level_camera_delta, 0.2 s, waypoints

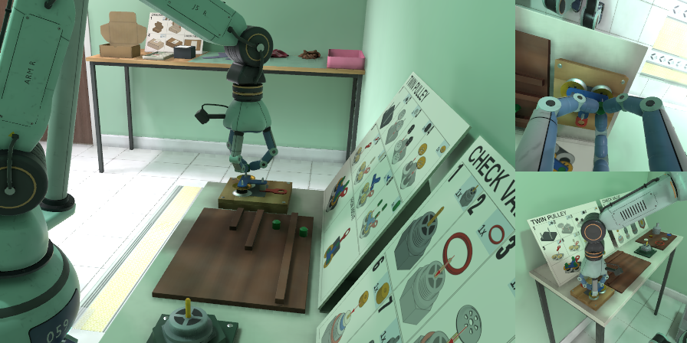R -13 343 953, 1 100 0, 40 -1 92, 8, tips 0 -12 131, 10 6 131, -11 6 131. Base. Camera 397, 1 34 94, 100 -3 0

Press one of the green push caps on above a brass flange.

R499505501500500500492t500511493i485491487m515491488 B500500500
